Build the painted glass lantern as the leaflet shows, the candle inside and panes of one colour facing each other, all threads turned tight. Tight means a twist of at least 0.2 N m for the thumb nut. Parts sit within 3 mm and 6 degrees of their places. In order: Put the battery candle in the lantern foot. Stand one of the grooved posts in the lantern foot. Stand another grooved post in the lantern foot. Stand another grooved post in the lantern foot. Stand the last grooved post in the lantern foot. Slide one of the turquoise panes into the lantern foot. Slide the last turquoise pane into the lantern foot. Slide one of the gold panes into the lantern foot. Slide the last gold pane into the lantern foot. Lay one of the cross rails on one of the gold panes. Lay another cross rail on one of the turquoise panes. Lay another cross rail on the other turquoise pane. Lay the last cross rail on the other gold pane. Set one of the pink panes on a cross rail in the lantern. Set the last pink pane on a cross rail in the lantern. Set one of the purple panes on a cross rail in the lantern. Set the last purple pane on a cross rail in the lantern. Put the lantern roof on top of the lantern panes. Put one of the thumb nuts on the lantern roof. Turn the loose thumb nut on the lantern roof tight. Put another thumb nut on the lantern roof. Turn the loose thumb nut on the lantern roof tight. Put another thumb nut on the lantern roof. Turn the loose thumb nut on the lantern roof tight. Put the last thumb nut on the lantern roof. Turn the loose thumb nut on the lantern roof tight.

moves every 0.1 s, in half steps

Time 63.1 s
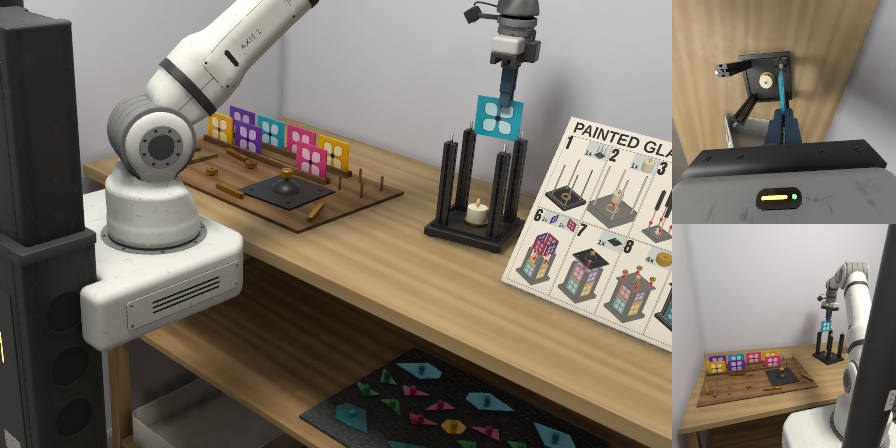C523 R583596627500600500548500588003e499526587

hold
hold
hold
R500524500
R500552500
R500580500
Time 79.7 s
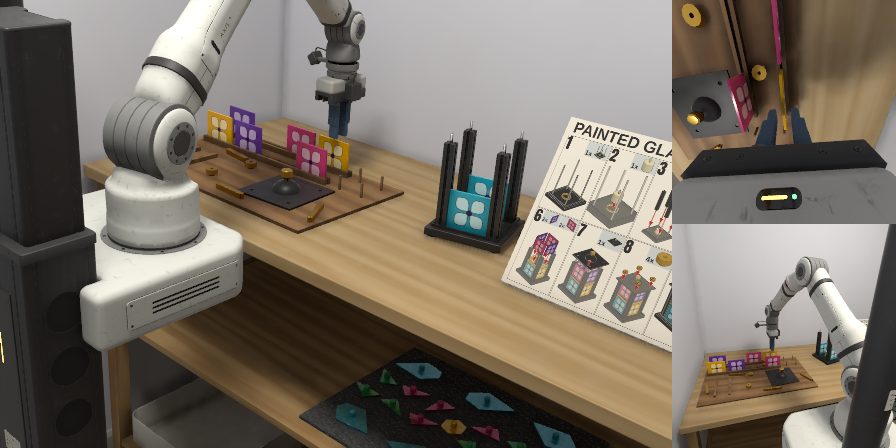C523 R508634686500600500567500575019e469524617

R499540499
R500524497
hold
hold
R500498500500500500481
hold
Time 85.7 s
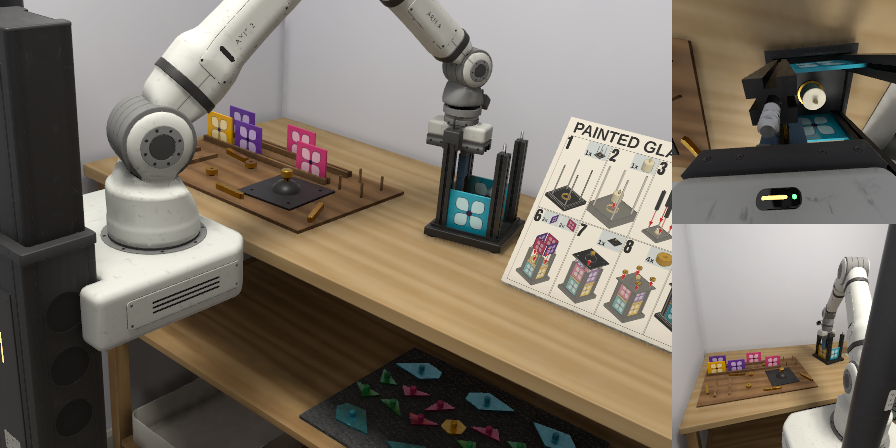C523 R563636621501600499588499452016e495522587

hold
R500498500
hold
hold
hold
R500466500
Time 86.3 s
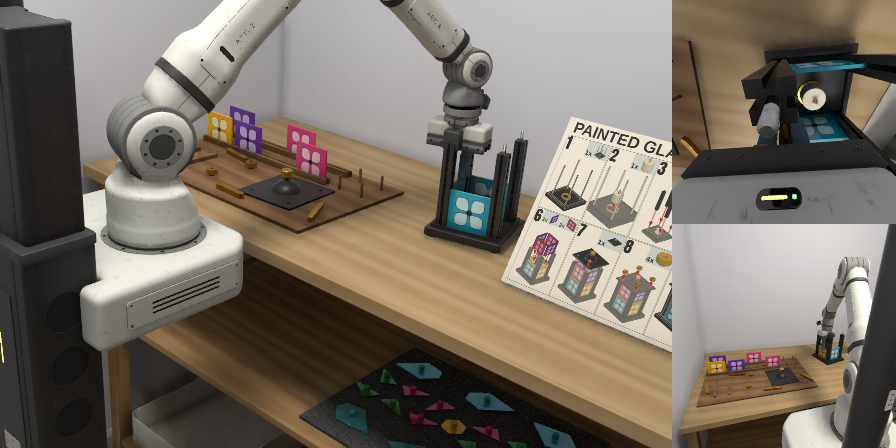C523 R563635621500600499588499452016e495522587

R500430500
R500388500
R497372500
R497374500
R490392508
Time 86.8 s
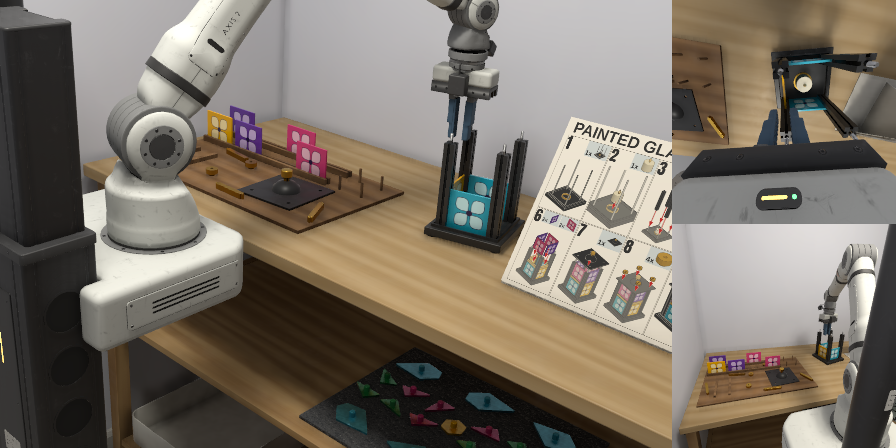C523 R563607621501600500588499452016e486513582

R462424530501496501500
R429454557500490503503
R405482578499478501500
R394496587500470500500
R391508590500464500500
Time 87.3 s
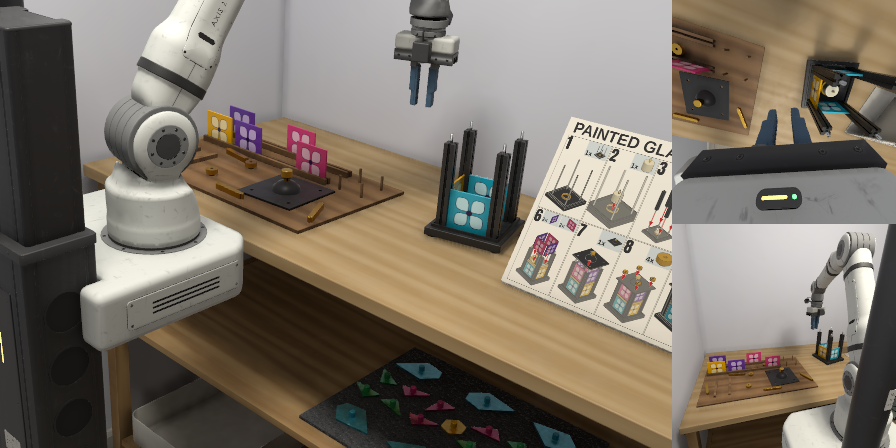C523 R543599638501600500594499467019e474508584

R388510590500462500500
R390516592501462501500
R390518589501462501500
R390520589501462501500
R390522589500462500500
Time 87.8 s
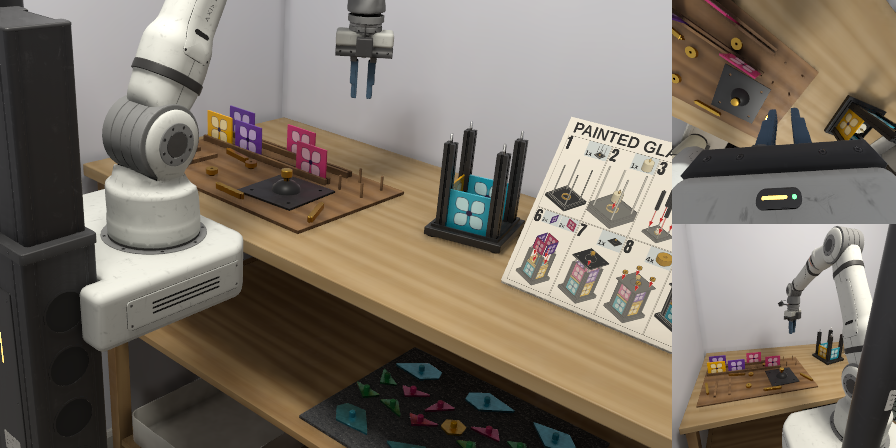C523 R515603661501600500600499500019e464506592

R391524590501462501500
R391524590501462501500
R391524590501462501500
R391524590500464500500
R391526590501464501500
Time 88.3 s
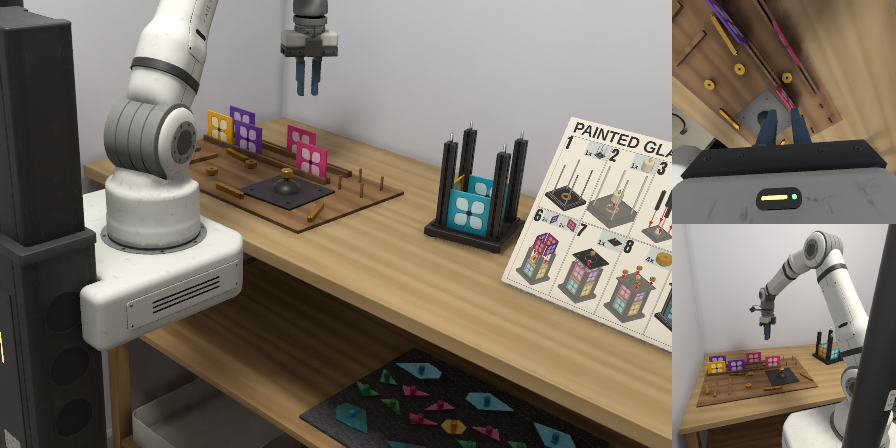C523 R488610684501600500595499532019e456510604

R391526590501462501500
R392528589501462501500
R392530589501462501500
R392534589501462501500
R392536589501462501500
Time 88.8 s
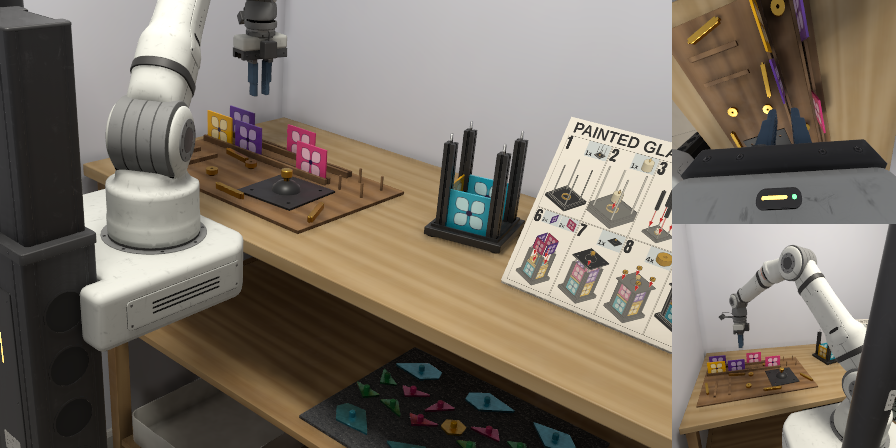C523 R461617706500600500579500561019e446520620

R394540587500466500500
R399544584500472500500
R421548566501482501500
R448546545501492501500
R477528522501498501500
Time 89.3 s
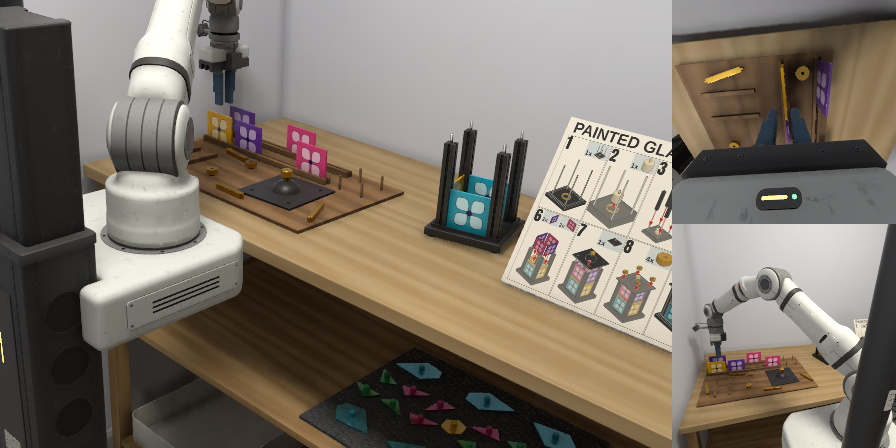C523 R441628723500600500567500574019e437535635

hold
hold
hold
R501500499
R500504500
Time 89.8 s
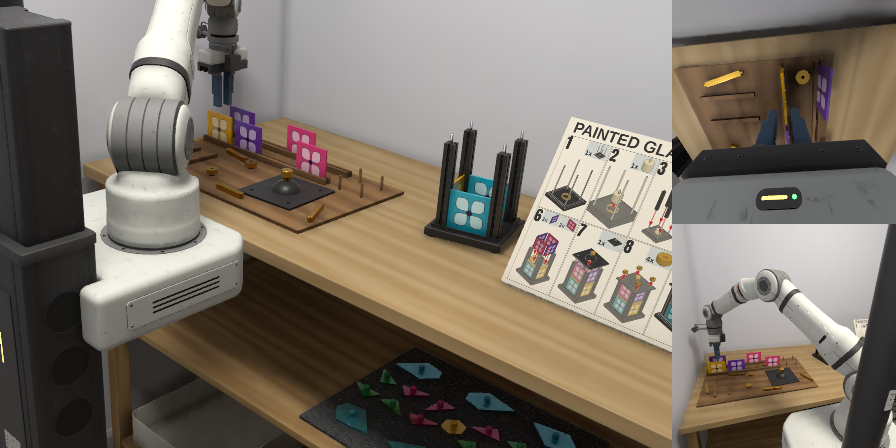C523 R441629723500600500567500574019e437536636

R501518501
R502536504
R500546503
R499542501
R500524500
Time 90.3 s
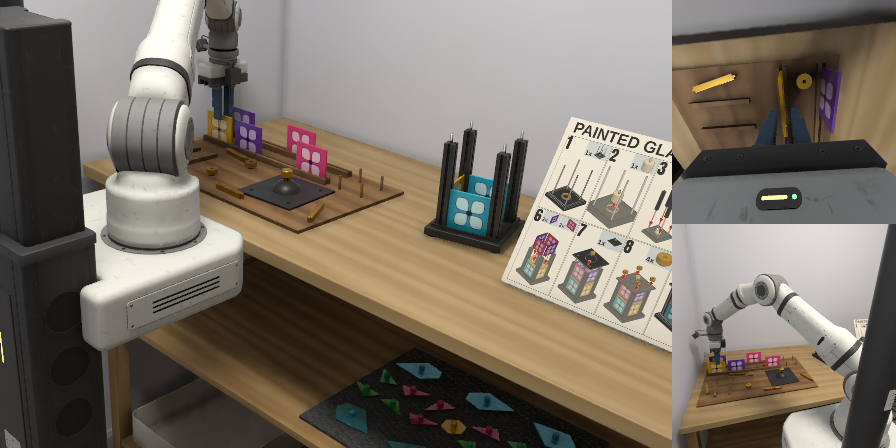C523 R441638724500600500567500574019e437540638

hold
hold
R499498499500500500481
hold
hold
hold
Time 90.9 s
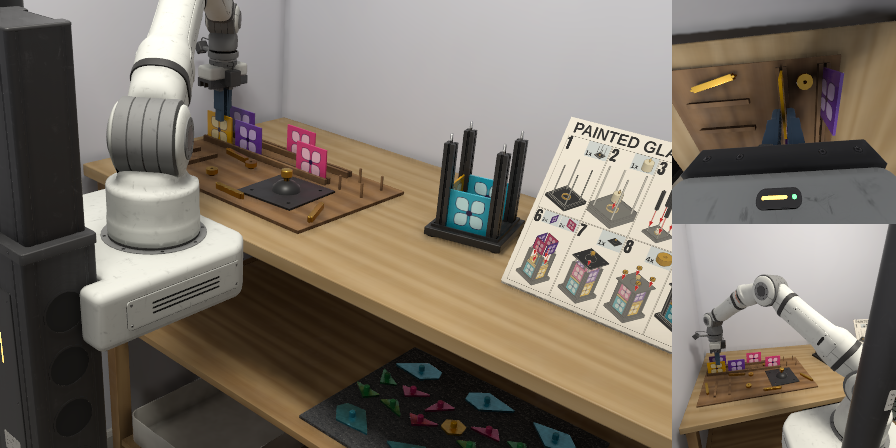C523 R441638724500600500567500574004e437540639

hold
hold
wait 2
R500474500
R500444500
R501404499501502499500
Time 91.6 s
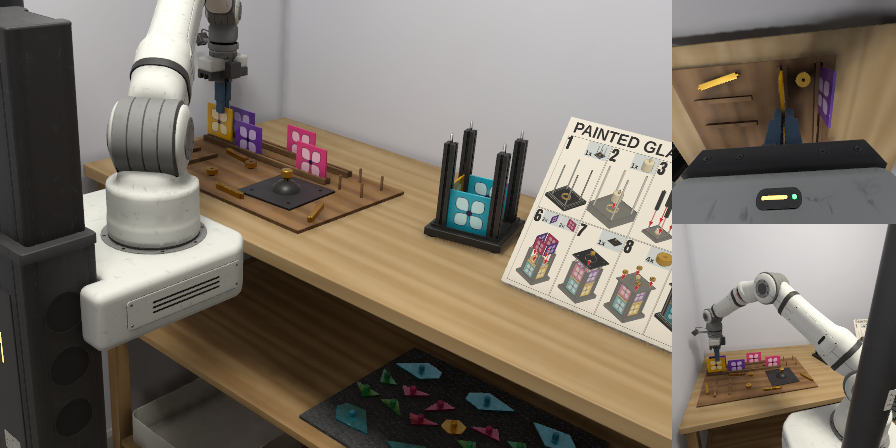C523 R441631724500600500567500574003e437538637

R503380497501506499500
R507364495500512500500
R511362494499516501500
R519362491499520501500
R525364487500524500500
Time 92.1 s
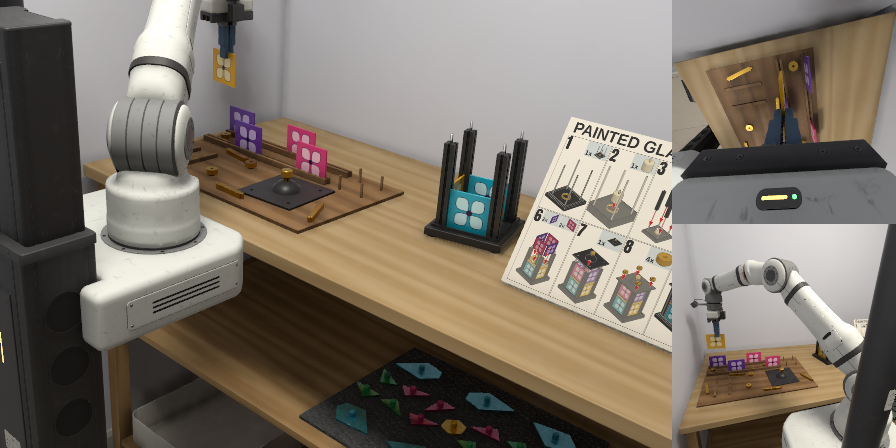C523 R444597722500600500576500565003e438529630

R537368480500526500500
R554376473499526499500
R577398462497526500500
R597424453500526500500
R613458444500528500500
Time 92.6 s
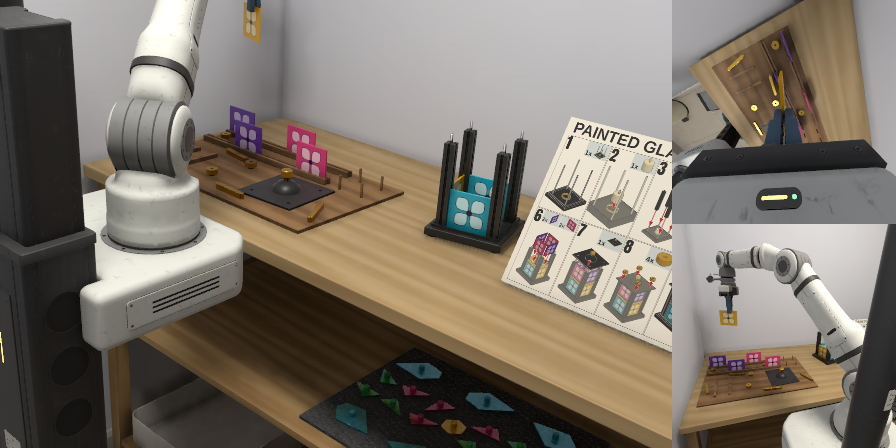C523 R461572714500600501589500546003e444522623

R620484436500526500500
R620504433500526500500
R618508426500526500500
R615506421499526499500
R614506417499526499500
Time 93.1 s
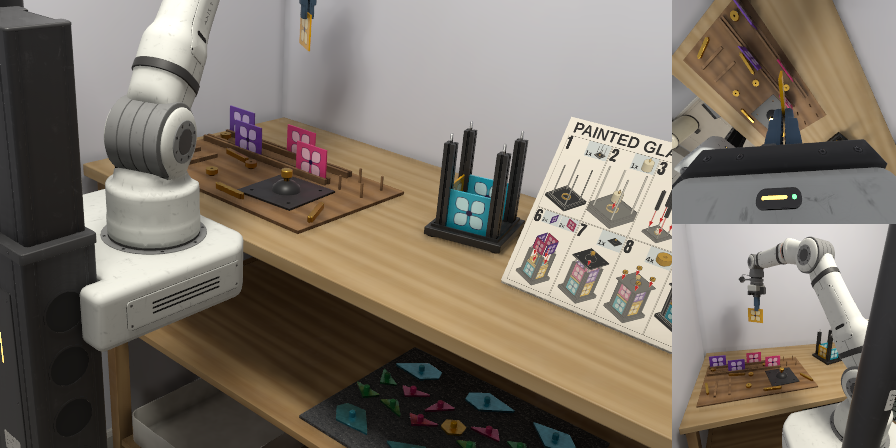C523 R488572697500600500596500526003e455514610

R609506415499526499500
R608506411500528500500
R606506410500526500500
R605508409500526500500
R605508409499526499500
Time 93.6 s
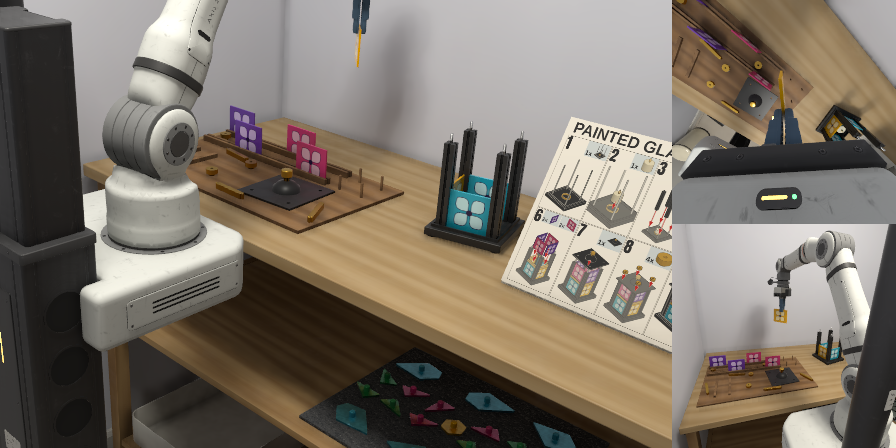C523 R518574673499600501600501501003e463509598

R605506406499526499500
R603506404499526499500
R602506403500526500500
R600508405500528500500
R600508405499526499500
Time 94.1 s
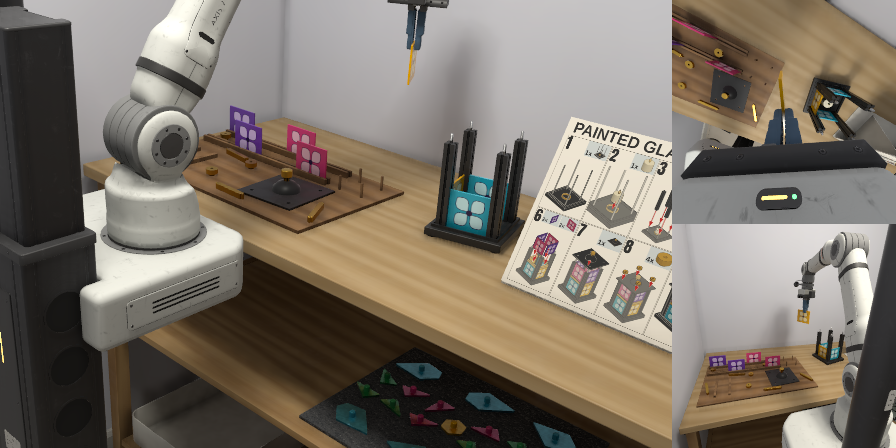C523 R541576651499600501598501480003e472508588

R600510405499526499500
R602512403499526499500
R602514403500526500500
R600518405500524500500
R599524406500520497500
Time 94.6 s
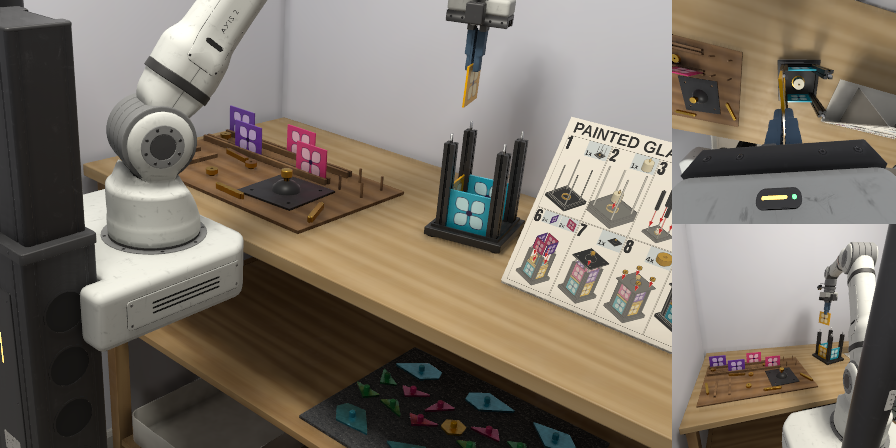C523 R569580624499600500590501457003e484512582

R595530411500516497500
R575536430499510499500
R549538455
R522526479
hold
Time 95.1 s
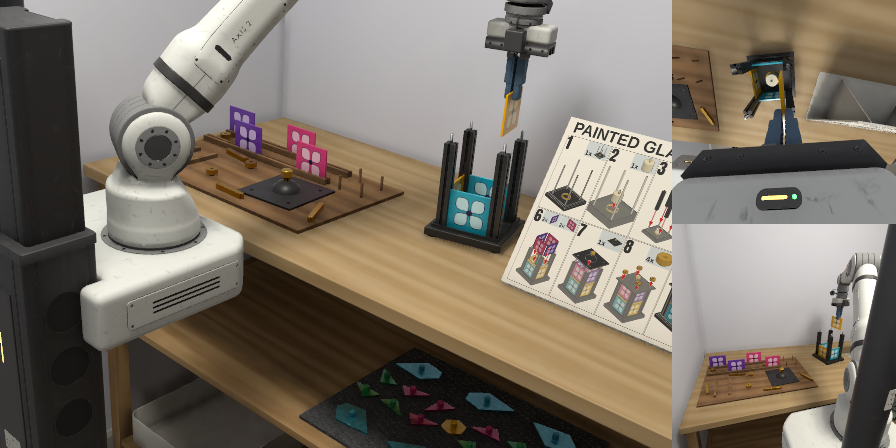C523 R582588610500600500588500452003e495519578

R500500500
hold
hold
hold
R504502496
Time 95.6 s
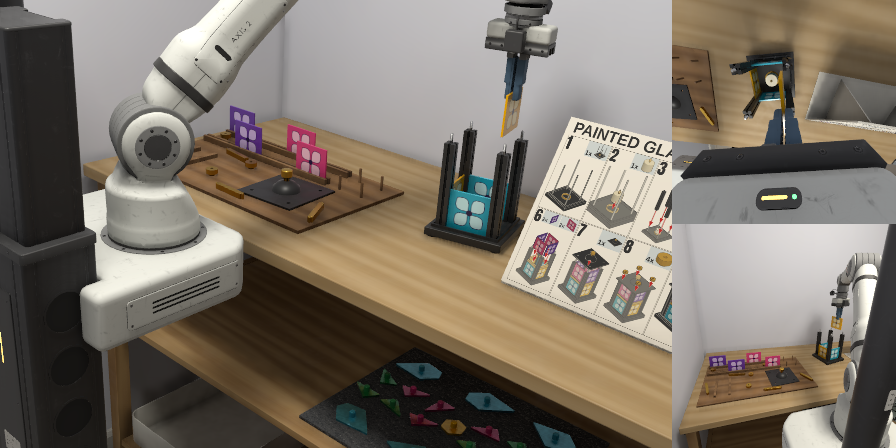C523 R582588610500600500588500452003e495519578

R510508492
R514518491
R511524494
R507524495
R503520497
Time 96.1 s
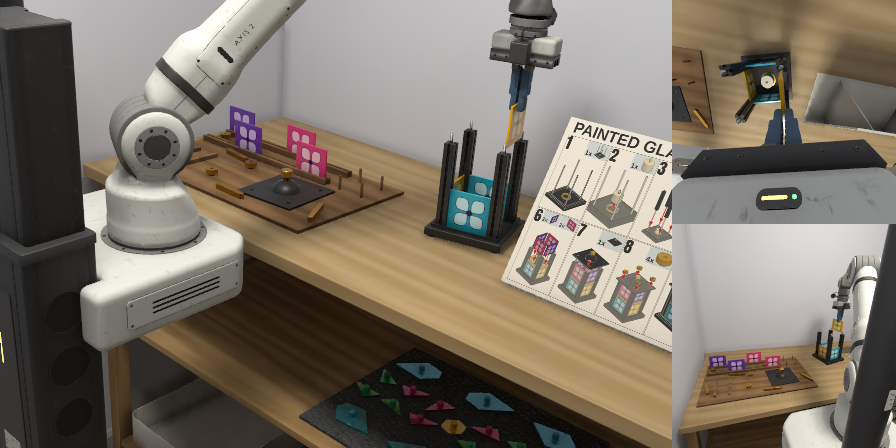C523 R585593609500600500588500452003e497521578

R501518499
R500518500
R500512500
hold
hold
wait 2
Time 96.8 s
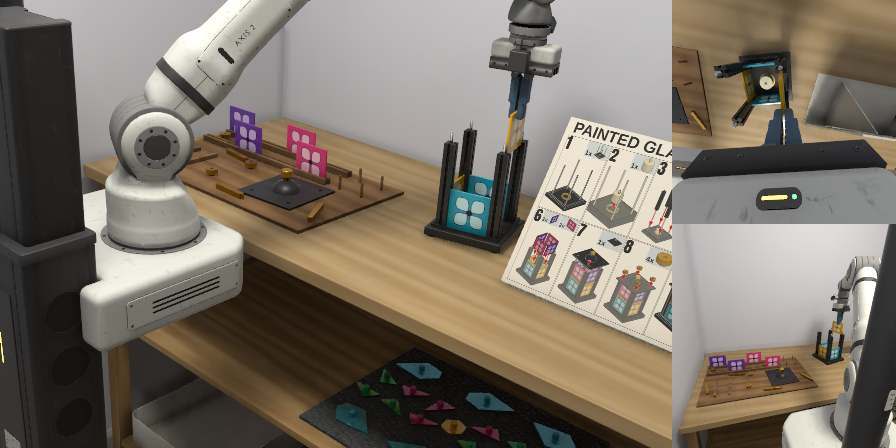C523 R585596609500600500588500452003e498521578

R500524500
R500552500
R500582500500502500500
R500592500
R499600499
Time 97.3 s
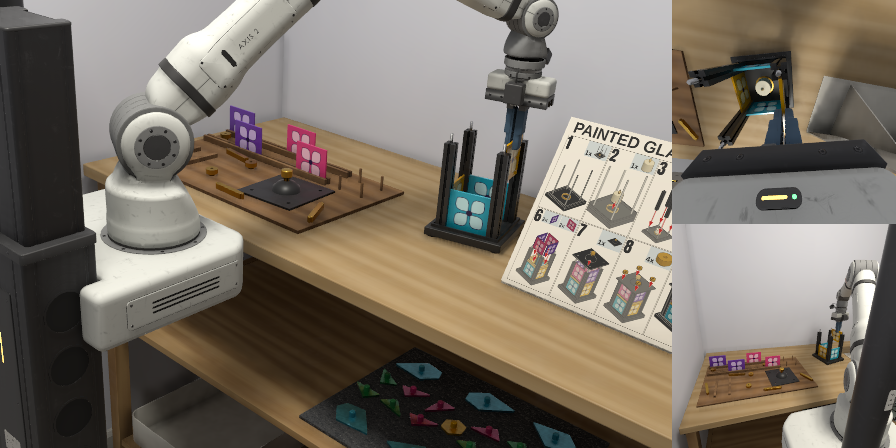C523 R585612609500600500587500451003e501524579

R500600500
R500598500
R500590500
R500568500
R500542500500500500513
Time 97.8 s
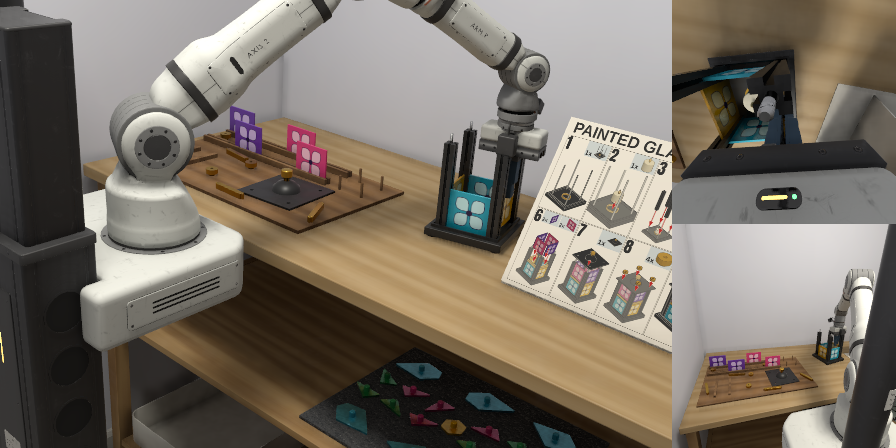C523 R585634609500600500587500451003e507531581

R499518499
hold
hold
hold
hold
R500466500
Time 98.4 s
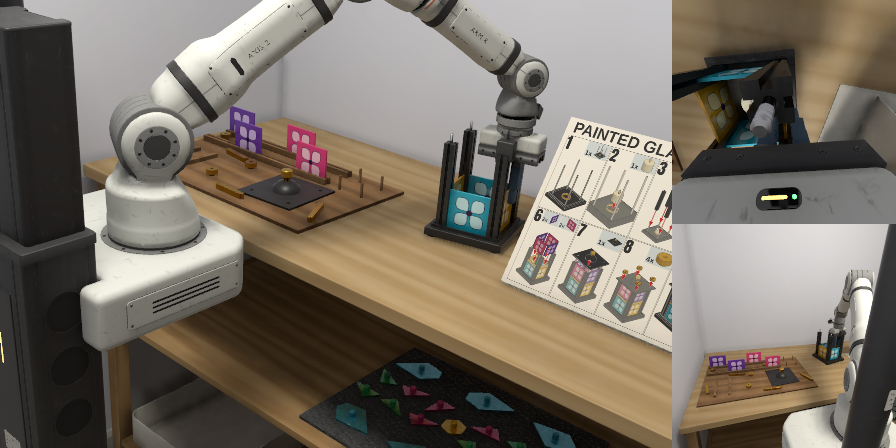C523 R585635609500600500587500451016e507532581

R500428500
R500386500
R497368500
R494356500
R482364502500498500505
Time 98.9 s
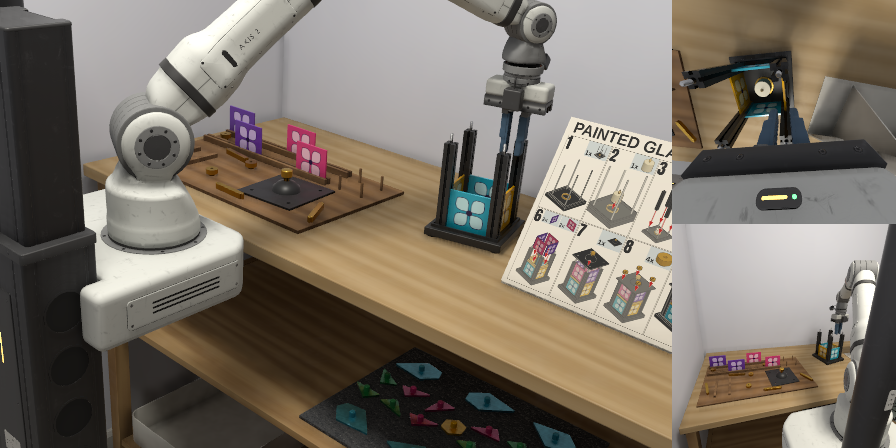C523 R584609609500600500587500451016e500523579

R444394508500496500500
R403434515500492500500
R371476518500490500500
R359506518500490500500
R358528520500490503500
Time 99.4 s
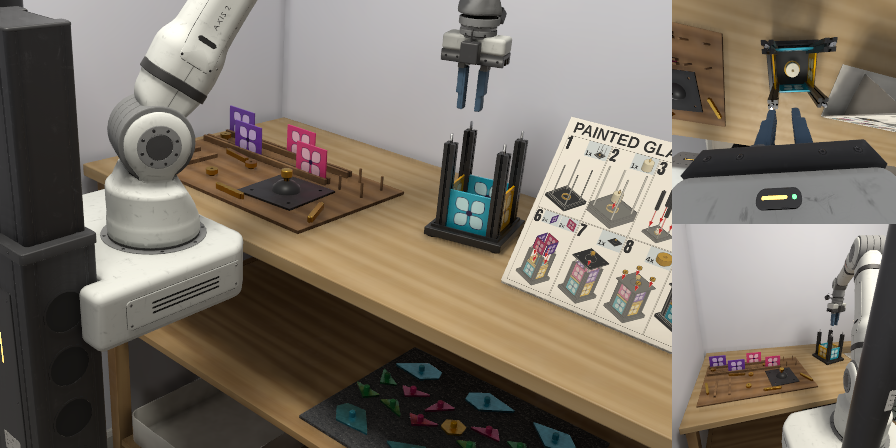C523 R561594612501600500590499457021e479508575

R359540521500490503500
R362548518499490501500
R363554516500490500500
R368562518501488501500
R373570517501488501500
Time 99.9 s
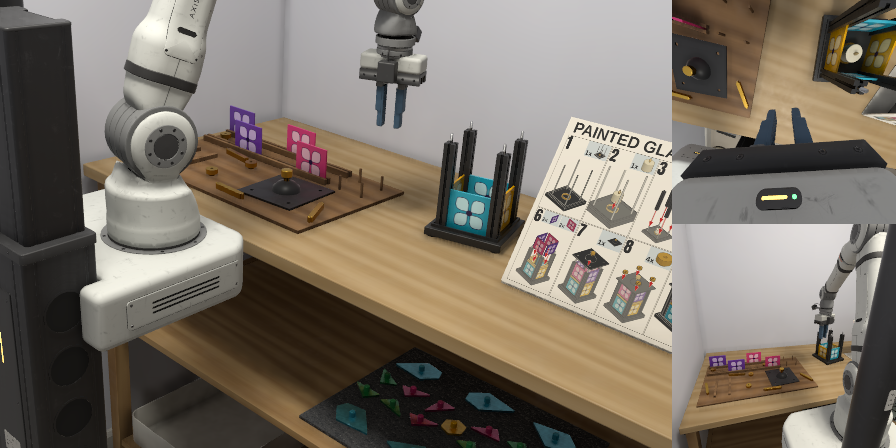C523 R526606617501600500594499465021e460499572

R382582517500490503500
R392594515499490501500
R410610513499490501500
R430618509501490501500
R456608506501494501500
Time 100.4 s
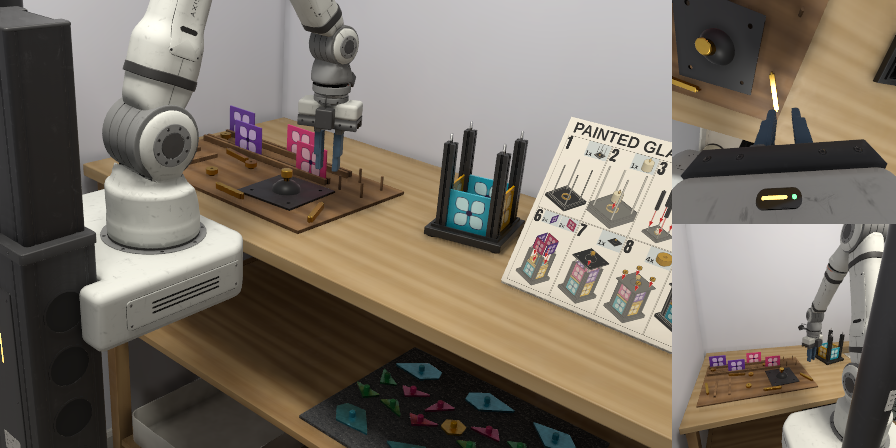C523 R501631621500600500597500474021e459501579

R479584502
R493546502
hold
R500500500
R500498500500498500500
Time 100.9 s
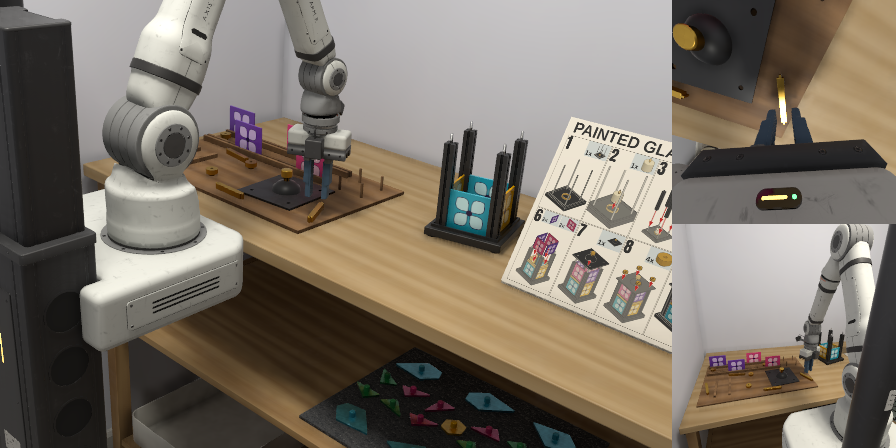C523 R498643622500600500597500475021e464504586

hold
hold
R497522497500502500500
R496542496
R497554497500502500500
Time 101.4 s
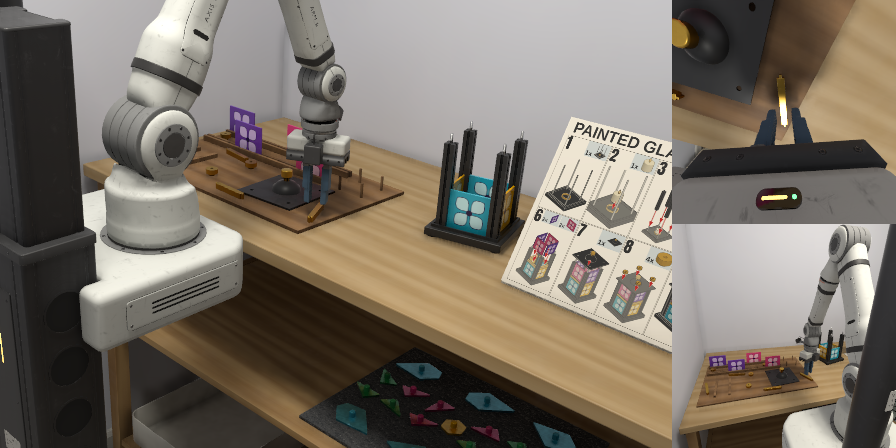C523 R498647621500600500597500475021e466506589

R500546500
R499530499
hold
hold
R500500500500500500479
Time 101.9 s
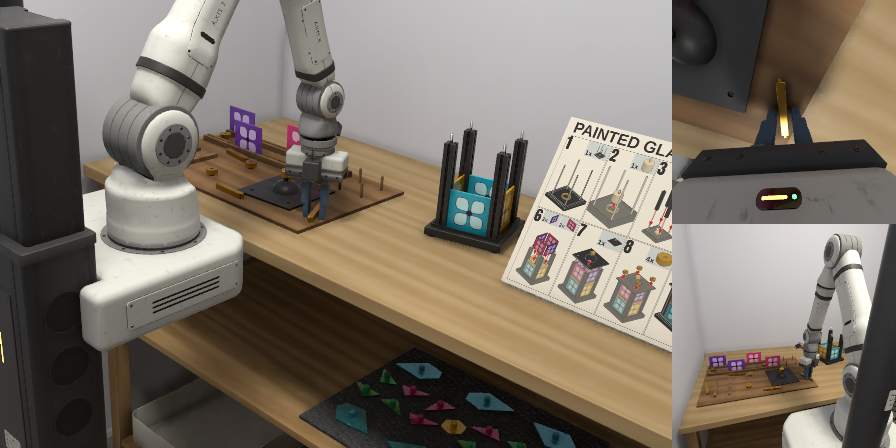C523 R498653621500600500597500475021e470509593

hold
hold
R500502500
hold
hold
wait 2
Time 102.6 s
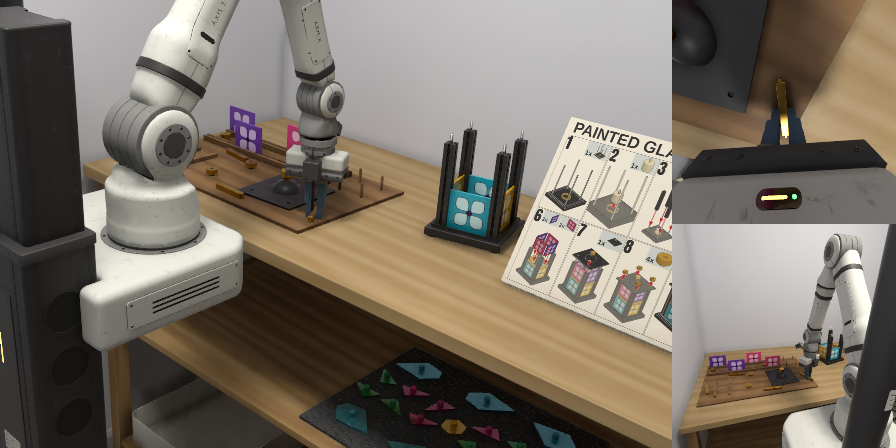C523 R498653621500600500597500475010e470509593

R503470500
R510438501
R537404501500506500500
R565392503500510500500
R592392503500512500500
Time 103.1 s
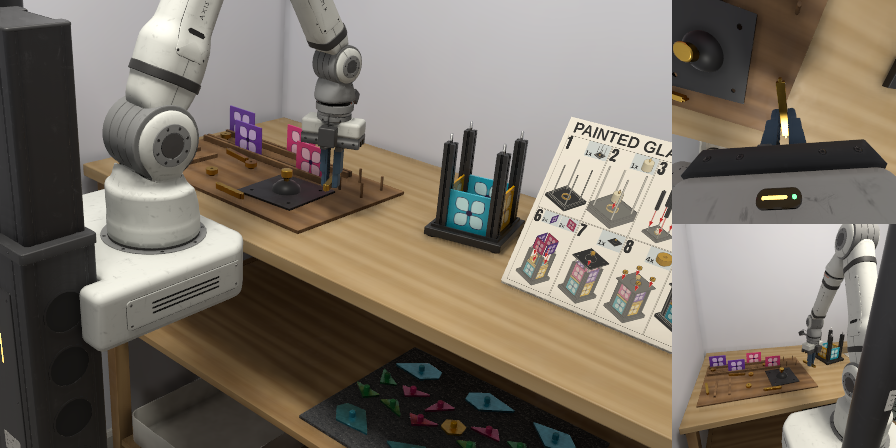C523 R507634622500600500596500471010e463503583

R605400503500514500500
R613406503500514500500
R619412503500514500500
R622416503500514500500
R623420504499514499500
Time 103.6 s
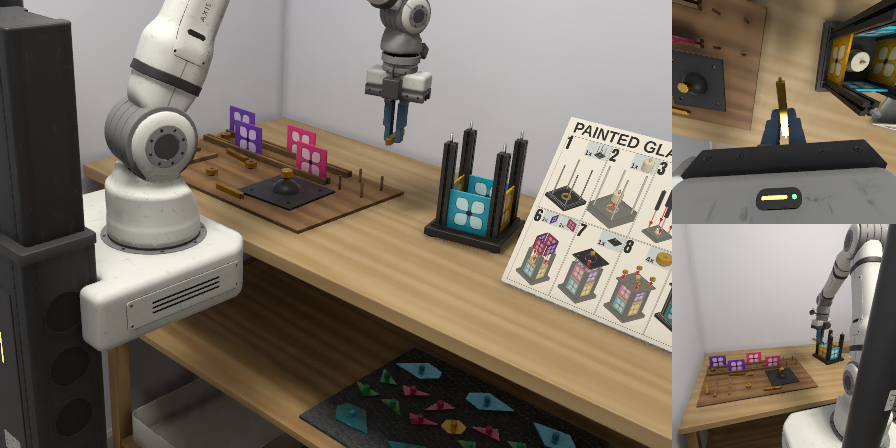C523 R536611622500600501591501459010e468503578

R625428505499514499500
R621440504499512499500
R596472501500508500500
R564502501
R531512501501502499500
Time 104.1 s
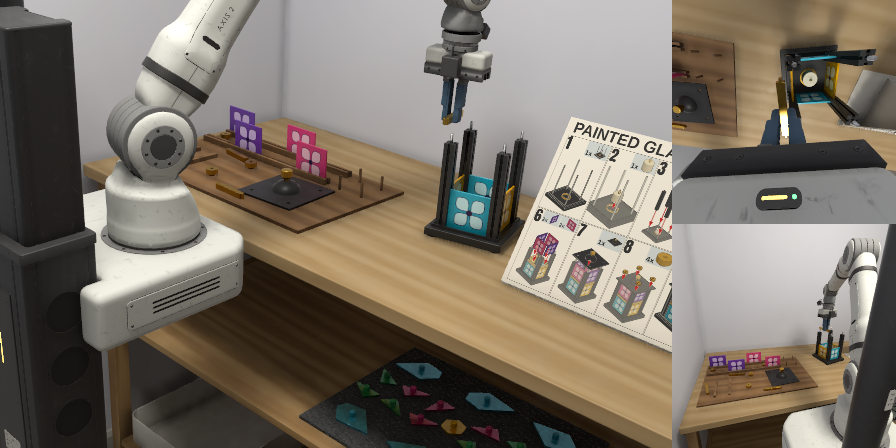C523 R559603622499600500588501453010e482510581

hold
hold
hold
hold
R507504498503500497500
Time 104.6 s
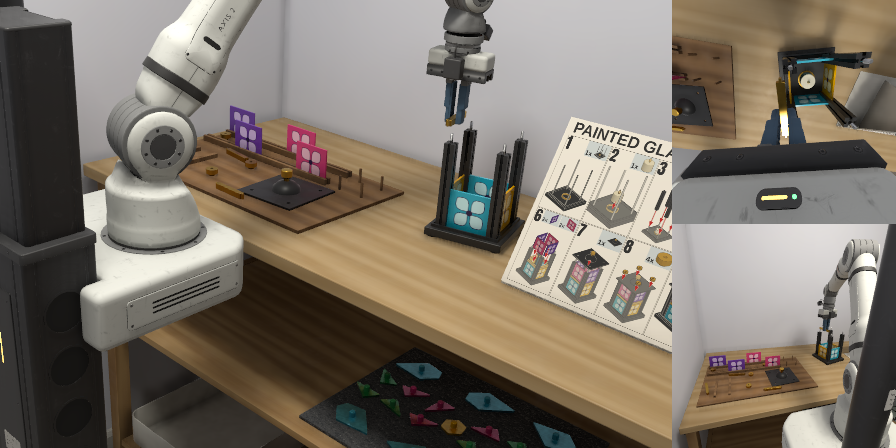C523 R560603622500600500588500452010e482511581

R514506496507500495500
R517512494511500494500
R515518495511500494500
R508520497
R504520498
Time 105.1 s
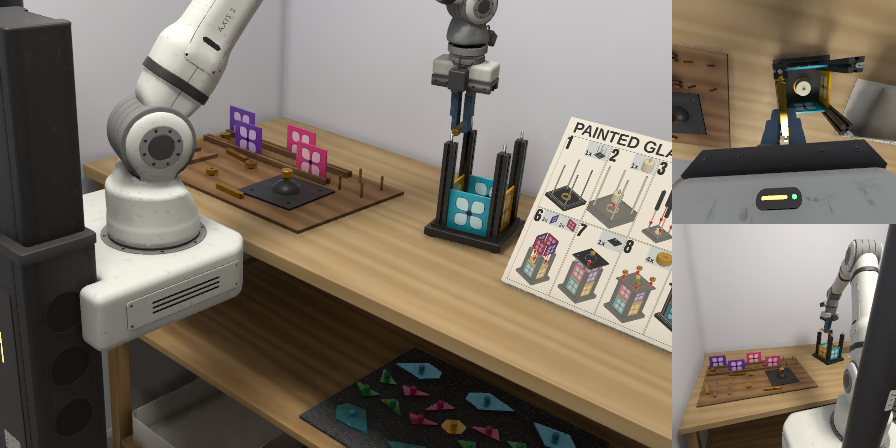C523 R563607621504600507588500452010e483511579

R500518500
R500516500
R497510497
R497504494
R497504494493500505500
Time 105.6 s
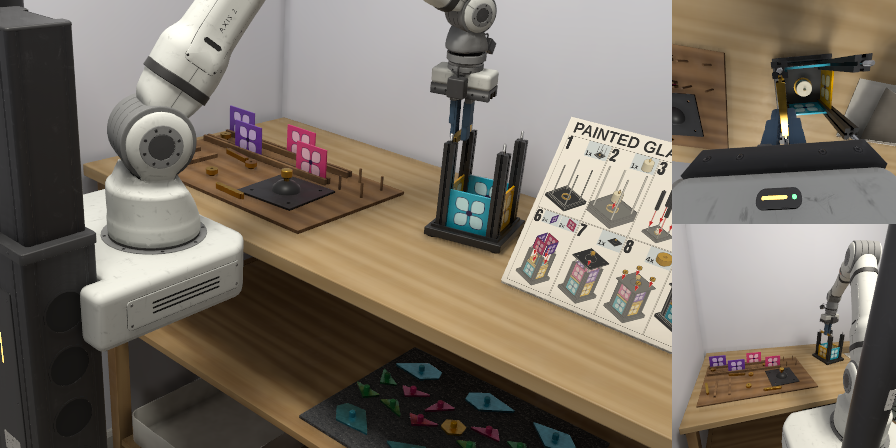C523 R563610621504600507588500452010e484511580

R500506497485500508500
R500512500485500508500
R500512503
hold
hold
hold
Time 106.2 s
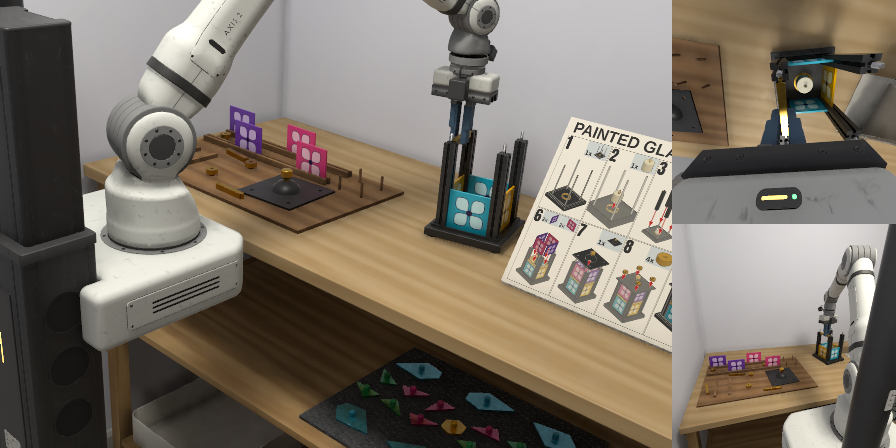C523 R563612621500600500588500452010e487514582

R500526500
R500554500
R500580500
R500584500
R499570499
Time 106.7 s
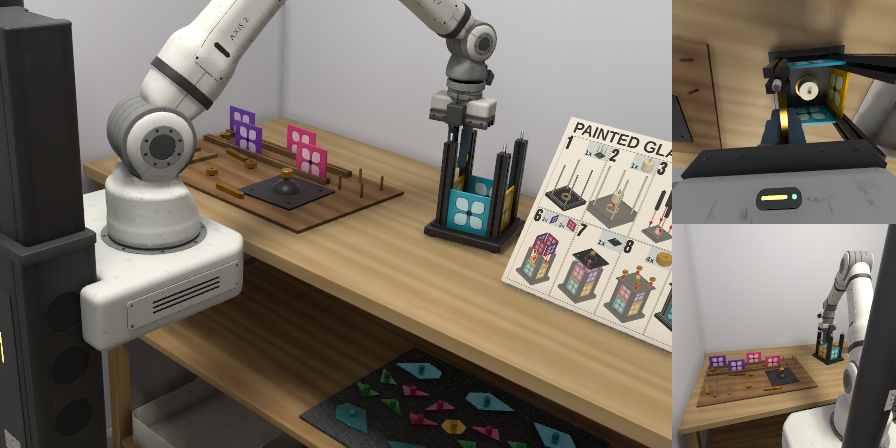C523 R563626621500600500588500452010e492518585

R500546500500500500510
R500522500
hold
hold
hold
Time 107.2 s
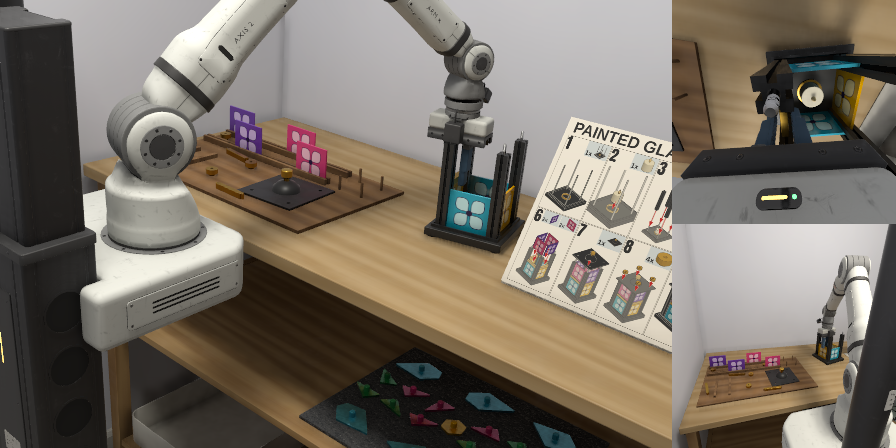C523 R563632621500600500588500452020e494521586

hold
R500468500
R500432500
R500392500
R499376499
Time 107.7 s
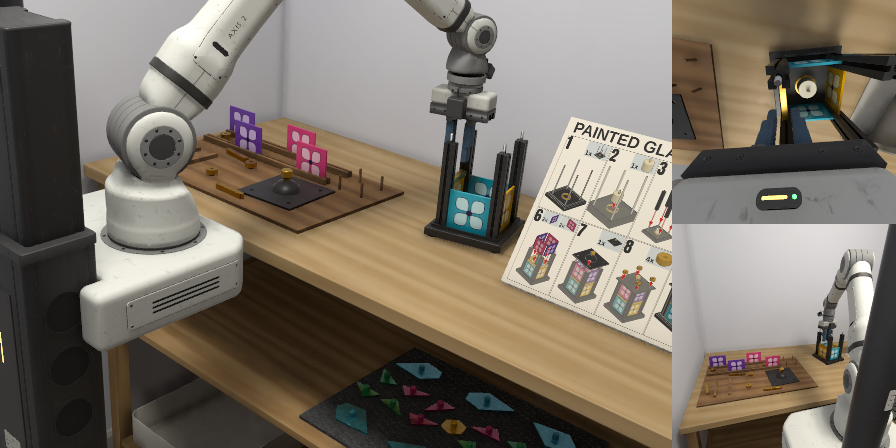C523 R563617621500600500588500452020e490517584

R494382503
R483406509500498500500
R452440532500492500500
R421468558500486500500
R396494573500476500500
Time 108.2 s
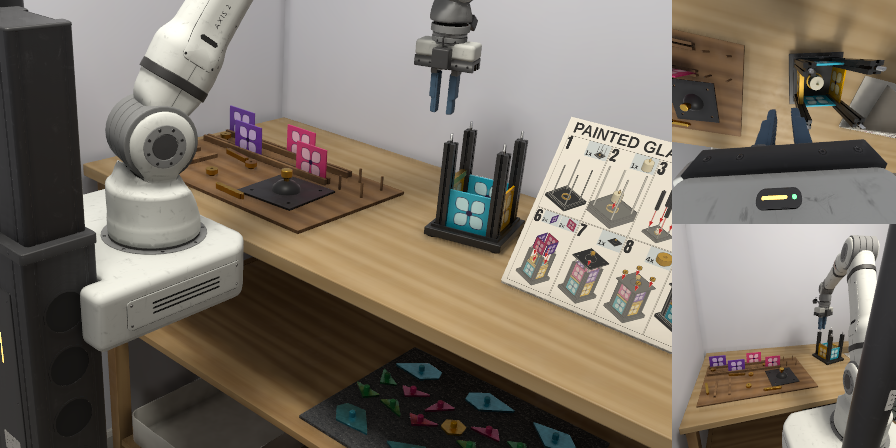C523 R552600629501600500591499458020e479509582

R389508578500468500500
R388518579501464501500
R386522580500464503500
R389526580500464503500
R389528580500464500500
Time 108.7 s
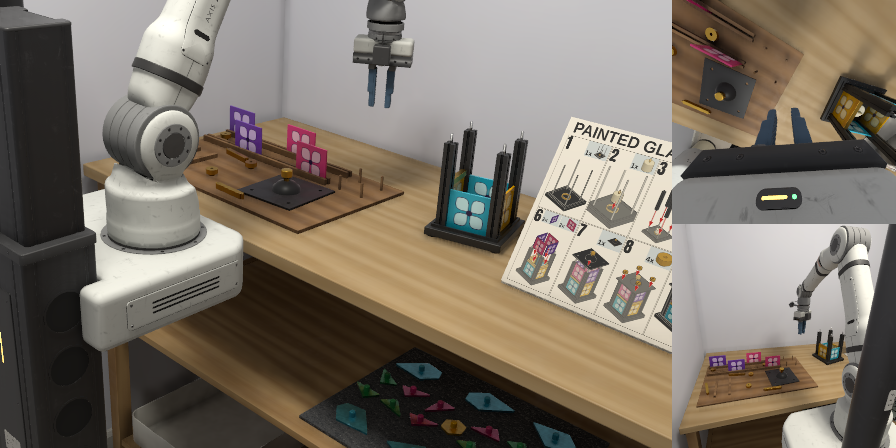C523 R524605650500600500599500488020e466506588

R389530580500462500500
R388530579501462501500
R389532578501464501500
R390534576501464501500
R391538579501464501500
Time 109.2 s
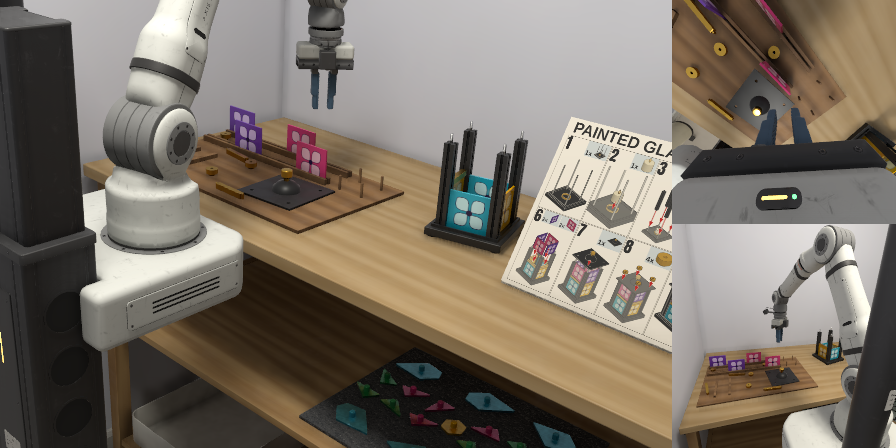C523 R496613669501600500598500520020e458507597

R392538580501464501500
R392542577501464501500
R393546576500464500500
R396552576500464500500
R397558574501464501500
